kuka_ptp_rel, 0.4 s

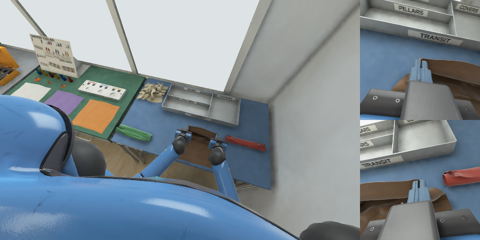R joints -24 -13 96 -36 -35 45, 504 -108 88, 83 0 -56, 0 -100 0, 3. L joints -26 -13 96 -37 -36 47, 504 100 88, 83 0 -56, 0 -100 1, 3. Torso joints 806. Base. Camera 95 20 896, 49 15 -86, 29 -96 0

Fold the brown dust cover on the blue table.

R: PTP_REL {A1 -3.47, A2 -4.19, A3 1.28, A4 -7.97, A5 0.63, A6 10.02}
R: GRIP(0.6)
L: PTP_REL {A1 -3.67, A2 -3.89, A3 1.40, A4 -7.17, A5 -0.04, A6 8.44}
L: GRIP(0.0)
